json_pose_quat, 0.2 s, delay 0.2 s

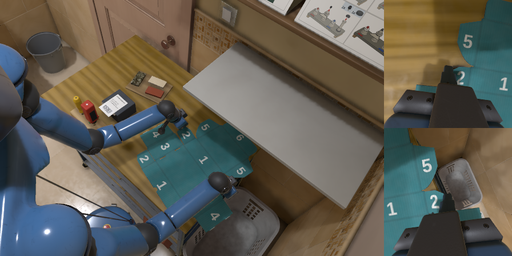R 640 -135 48, 44 2 -90, 7 -100 1, 0. L 620 239 48, 44 5 -90, 9 -100 -1, 0. Base. Camera 212 -401 1241, 31 43 -85, 87 -49 7
{"right": {"position": [0.640, -0.135, 0.048], "rotation": [0.002, -0.973, -0.038, -0.226], "gripper": 0.000}, "left": {"position": [0.620, 0.239, 0.048], "rotation": [0.016, -0.973, -0.041, -0.225], "gripper": 0.000}, "base": [0.000, 0.000, 0.000]}

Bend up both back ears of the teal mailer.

{"right": {"position": [0.638, -0.100, 0.076], "rotation": [0.029, -0.973, -0.035, -0.224], "gripper": 0.001}, "left": {"position": [0.623, 0.203, 0.076], "rotation": [-0.014, -0.973, -0.044, -0.225], "gripper": 0.001}}
